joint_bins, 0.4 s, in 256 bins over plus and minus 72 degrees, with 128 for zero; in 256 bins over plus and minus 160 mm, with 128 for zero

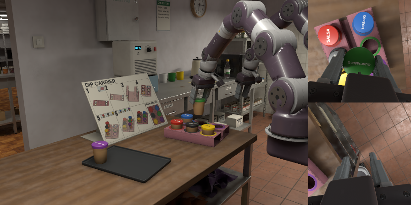R joints 18 19 15 106 0 22 0, 478 -325 155, 29 -9 -95, -31 -95 0, 40. L joints -27 34 7 87 -7 33 15, 540 -38 171, 33 -9 -94, -30 -95 -1, 59. Torso joints 728. Base. Camera -185 973 447, 69 -69 -23, -71 -71 -1

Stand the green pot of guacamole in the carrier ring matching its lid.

128 128 128 128 128 128 128 107 123 142 129 117 126 124 129 143 128 128 128 128
